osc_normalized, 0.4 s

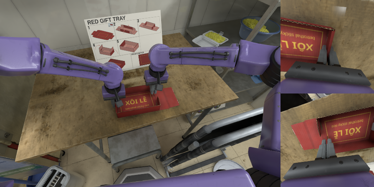R 497 -113 72, 0 3 -100, -10 99 3, 6. L 468 77 27, -1 7 -100, -10 99 7, 11. Base. Head -6 54. Camera 122 -7 575, 58 -6 -81, -11 -99 0

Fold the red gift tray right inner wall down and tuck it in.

[0.007, -0.525, 0.022, 0.287, 0.022, -0.001, 0.17, 0.000, 0.000, 0.000, 0.000, 0.000, 0.000, 1.00, 0.000, 0.000, 0.000, 0.000, 0.000]
